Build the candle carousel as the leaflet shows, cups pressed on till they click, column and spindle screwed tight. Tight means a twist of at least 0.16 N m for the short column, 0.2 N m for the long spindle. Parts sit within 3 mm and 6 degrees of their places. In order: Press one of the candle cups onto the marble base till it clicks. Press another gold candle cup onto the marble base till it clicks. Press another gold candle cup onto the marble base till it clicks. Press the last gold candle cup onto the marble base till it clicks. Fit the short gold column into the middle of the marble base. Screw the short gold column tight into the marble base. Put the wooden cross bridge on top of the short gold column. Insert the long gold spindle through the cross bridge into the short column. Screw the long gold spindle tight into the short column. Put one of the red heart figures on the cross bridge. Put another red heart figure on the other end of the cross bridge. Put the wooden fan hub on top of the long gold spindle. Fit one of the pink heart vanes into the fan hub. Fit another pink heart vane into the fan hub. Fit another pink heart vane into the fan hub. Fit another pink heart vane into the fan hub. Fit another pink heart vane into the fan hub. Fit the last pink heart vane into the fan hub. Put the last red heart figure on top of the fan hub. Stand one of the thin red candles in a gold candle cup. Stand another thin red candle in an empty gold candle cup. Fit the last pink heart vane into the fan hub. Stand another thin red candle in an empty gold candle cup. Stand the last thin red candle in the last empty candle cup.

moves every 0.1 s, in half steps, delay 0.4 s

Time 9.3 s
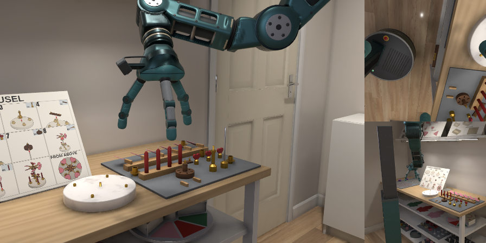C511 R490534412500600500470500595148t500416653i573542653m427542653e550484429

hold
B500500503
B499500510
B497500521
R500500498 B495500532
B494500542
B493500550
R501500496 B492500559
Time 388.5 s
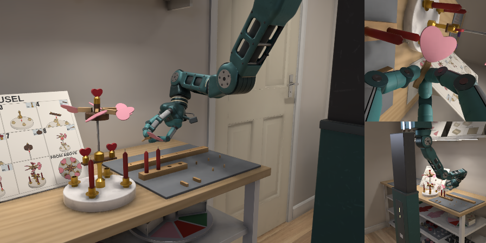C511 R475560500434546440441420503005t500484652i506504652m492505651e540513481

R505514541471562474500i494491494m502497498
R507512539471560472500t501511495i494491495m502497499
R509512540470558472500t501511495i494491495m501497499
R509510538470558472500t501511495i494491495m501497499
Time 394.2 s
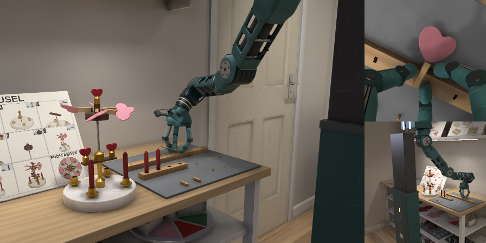C511 R496582539490599500579508561025t500479652i519511653m482510651e543507492

R498462500512484502500m503498499
R498472498524470501500
R497482496534456501500m503498499
R497490496539446497500
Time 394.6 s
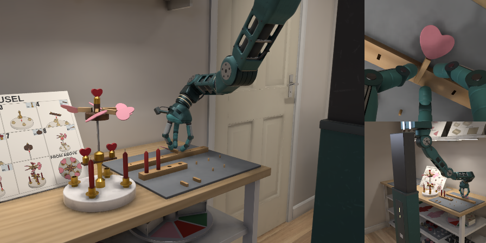C511 R496578539490599500578508561029t500479652i519511653m477513654e543508491

R496494497539442495500
R496496497539442493500
R494496497538440491500
R494496497534438488500
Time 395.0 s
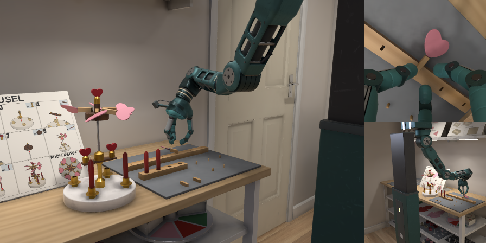C511 R496573539487598514564498576027t500479652i519511653m480511653e544512486

R494498499530436488500
R496498499526436485500
R496500497524434483500
R496500497521434481500
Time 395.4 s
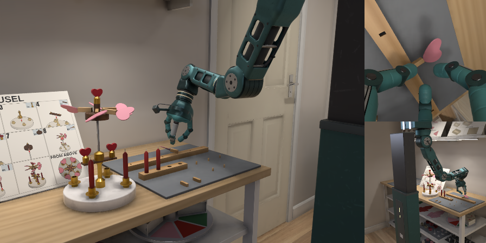C511 R494572539480591536521468592026t500479652i519511653m481511653e545516479

R496500497517434478500
R496498499513434478500
R496500499511432477500
R496500499507432475500
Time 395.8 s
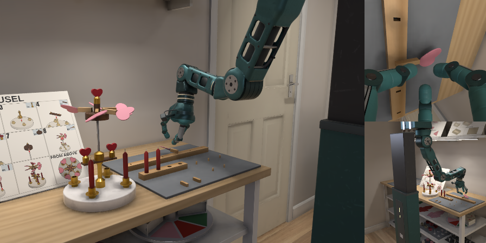C511 R493571539470586541474451583026t500479652i519511653m481511653e544517476

R498500500506434473500
R498498498502434472500
R500498498500434472500
R500500500498434469500
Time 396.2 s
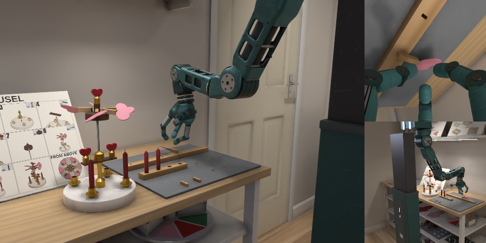C511 R493571538466587535436451559026t500479652i519511653m481511653e541516476

R500500500496434469500
R500500500496436471500
R498500500494436473500
R500502500492436473500
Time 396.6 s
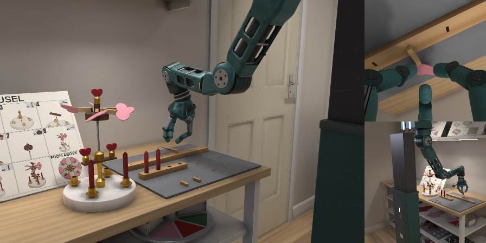C511 R493571538470593521408466519026t500479652i519511653m481511653e536513479

R500506500492438473500
R500510502493446477500
R500510502492458483500
R500508500495474489500
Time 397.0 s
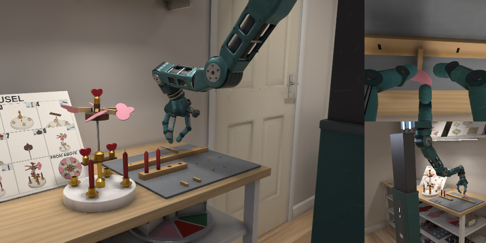C511 R493571537484599506404486474026t500479652i519511653m481511653e531509481

R500504500499488494500
hold
hold
hold
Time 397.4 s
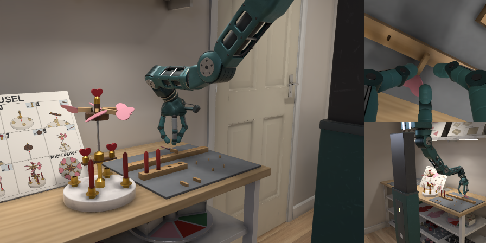C511 R494573537501600497420499439026t500479652i519511653m481511653e526506483

R500518500
R498536500500502502500
R498540500
R498534500
R500520500
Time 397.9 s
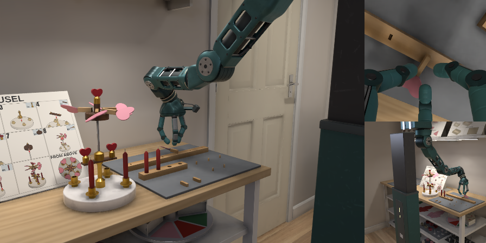C511 R494574537504600496424500435026t500479652i519511653m481511653e525505483

hold
hold
R500500500
Rt500502501i497498500m503498500
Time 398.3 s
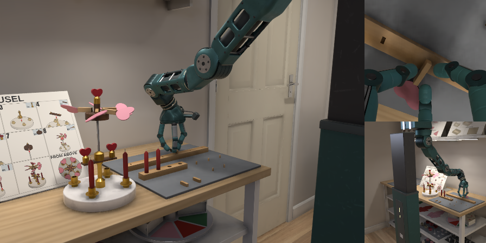C511 R493581537503600496423500436026t500479652i519511653m481511653e523503485

Rt500504501i495497500m505497500
Rt500505500m505497500
Rt500506500i495497500m505497500
Rt500506500i495497500m505497500
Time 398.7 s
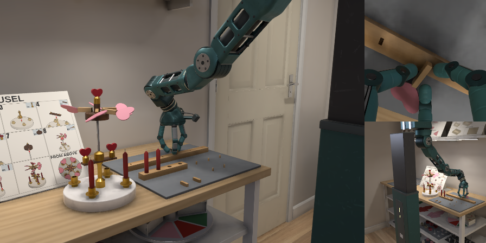C511 R493582537503600496423500436026t500479652i518511653m481511653e523503485

Rt500500499i495497500m505497500
Ri494497499
Ri494496499m501499499
Rt500501500i494497499
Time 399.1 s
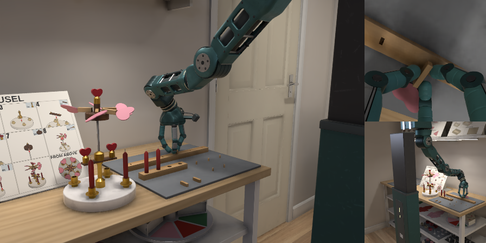C511 R493582537503600496423500436015t500484653i514508653m486508653e523502485

Rt500503499i498499498m504498498
Rt500507497i495497496m509495496
Rt500510496i491495494m512493494
R500500500t500510496i490494494
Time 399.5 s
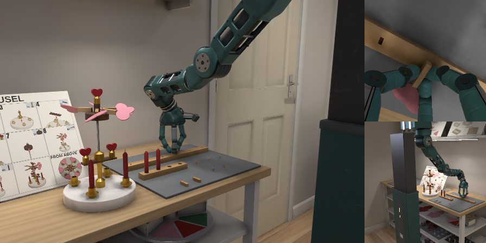C511 R493582537503600496423500436009t500483652i509505653m490506653e523502485

R500488500t500509496i490494494m510494494
R500476500
R500466500
R500464500
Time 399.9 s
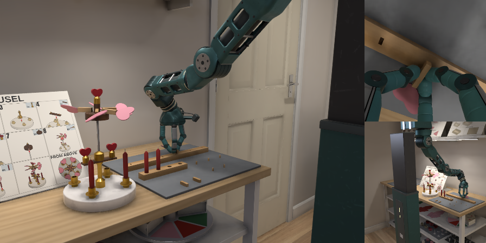C511 R493582537503600496423500436005t500484652i507504652m493504652e523502485

R500476500
hold
hold
hold
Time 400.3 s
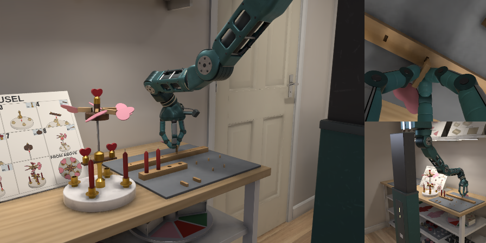C511 R493576537503600496423500436004t500484652i507504652m494504652e524504484

R484484486501494494500
R466466469501488490500
R446450452502484486500
R437440441500480482500
R430432432501478480500
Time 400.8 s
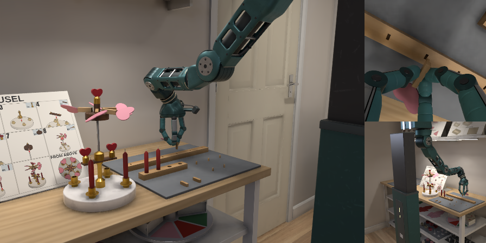C511 R493575537503600496423500436004t500484652i507504652m494504652e525505483

R429430430501476480500
R427430430500476482500
R427430430498474482500
R429430428498474484500
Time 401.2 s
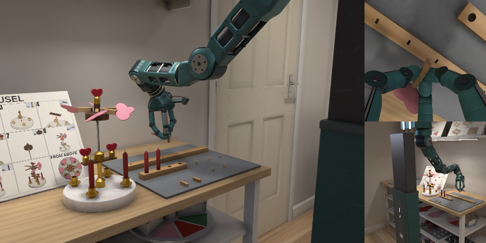C511 R484565528513599498431508428004t500484652i507504652m494504652e518503478

R429430426498474486500
R429430426498472488500
R431430424495472489500
R436432423495472493500
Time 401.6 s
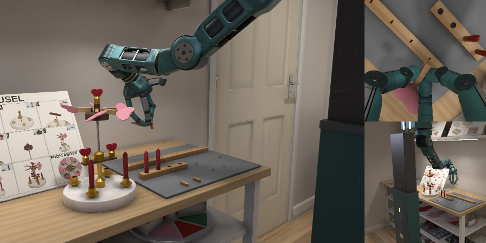C511 R469550513526596503447517417004t500484652i507504652m494504652e505495471

R436434419494472497500
R441438415494470503500
R441442411491466507500
R450452406487464510500
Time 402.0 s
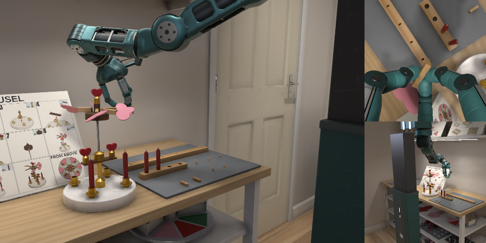C511 R455535498535594507466520408004t500484652i507504652m494504652e493482461

R455458403482462514500
R465468400479460517500
R473476400479456523500
R489492402480452530500
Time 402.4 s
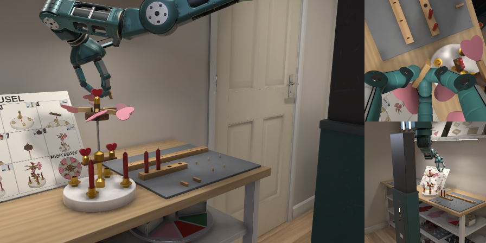C511 R442522480532594511488515402004t500484652i507504652m494504652e487474451

R504506408482446532500
R521524434490444527500
R529536466499444520500
R528540490504452513500
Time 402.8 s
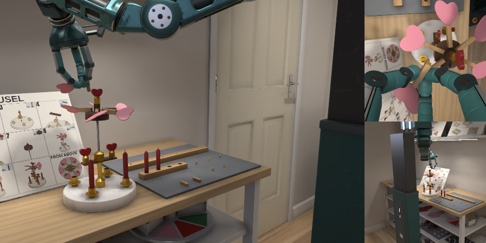C511 R434515461520598506512504401004t500484652i507504652m494504652e489479441

R522534503507464509500
R511520506505480505500
R504508503
hold
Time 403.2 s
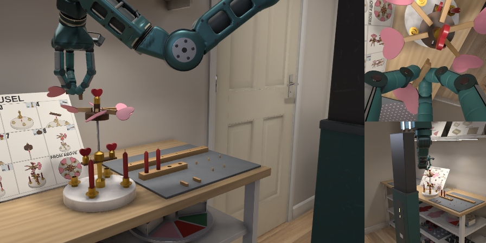C511 R436519444497600500554502416004t500484652i507504652m494504652e502498436

hold
R507506507500500500500
R515512512
R513516510500498502500
